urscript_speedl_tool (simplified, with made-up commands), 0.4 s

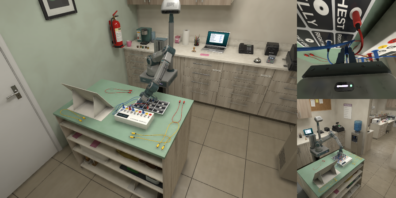R -143 931 1244, -62 77 12, -18 0 -98, 12. Base. Camera 996, -3 58 81, 100 6 0

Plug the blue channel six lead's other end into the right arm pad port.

speedl(in_tool([0.012, -0.002, 0.011, -0.01, -0.03, 0.01]), a=5)
rq_move(255)
set_base([0.000, 0.000, 0.000])
